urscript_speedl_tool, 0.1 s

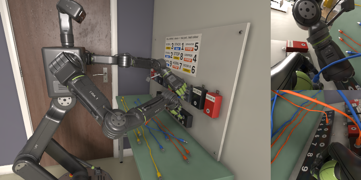R 268 391 781, 66 75 8, -12 0 99, 0, tips 15 42 123, 17 53 126, 6 44 68, -10 41 60, -22 41 54. L 261 275 792, 55 82 14, -23 -1 97, 12, tips 15 -29 124, 15 -66 126, 6 -45 70, -10 -41 65, -21 -39 59. Base. Camera 497, 1 29 96, 100 -2 0

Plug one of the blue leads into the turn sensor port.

speedl(in_tool([0.000, 0.000, 0.000, 0.00, 0.00, 0.00]), a=5) # right
rq_move(255) # right
set_thumb([0.000, 0.000, 0.000]) # right
set_index([0.000, 0.000, 0.000]) # right
set_middle([0.000, 0.000, 0.000]) # right
set_ring([0.000, 0.000, 0.000]) # right
set_little([0.000, 0.000, 0.000]) # right
speedl(in_tool([0.000, 0.000, 0.000, 0.00, 0.00, 0.00]), a=5) # left
rq_move(224) # left
set_thumb([0.000, 0.000, 0.000]) # left
set_index([0.000, 0.000, 0.000]) # left
set_middle([-0.004, 0.004, 0.010]) # left
set_ring([0.000, 0.000, 0.000]) # left
set_little([0.000, 0.000, 0.000]) # left
set_base([0.000, 0.000, 0.00])
